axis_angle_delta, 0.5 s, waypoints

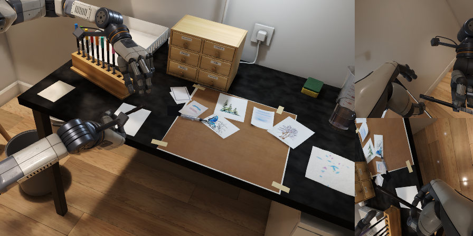R 400 241 116, -41 91 -10, 49 13 -86, 0, tips 18 36 106, 19 54 108, 7 45 62, -10 42 56, -22 42 51. L 443 277 209, 42 -30 -86, -74 43 -51, 57, tips 15 -12 124, 24 -83 125, 6 -86 125, -10 -40 66, -21 -39 59. Camera 757 -354 712, -22 73 -64, 92 37 11

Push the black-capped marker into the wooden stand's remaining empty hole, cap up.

right position: -1.3 2.7 -0.3; rotation: 0.44 -0.89 -0.13 21.9; gripper: 0.0; thumb: 0.1 0.4 -0.2; index: 0.0 -0.5 -0.2; middle: 0.0 0.0 0.0; ring: 0.0 0.1 -0.1; little: 0.0 0.0 0.0
left position: -2.1 1.2 1.4; rotation: 0.13 0.56 0.82 16.0; gripper: 3.0; thumb: 0.0 -1.2 0.0; index: 0.0 1.5 0.0; middle: 0.0 1.6 0.0; ring: 0.0 0.0 -0.1; little: 0.0 0.0 0.0
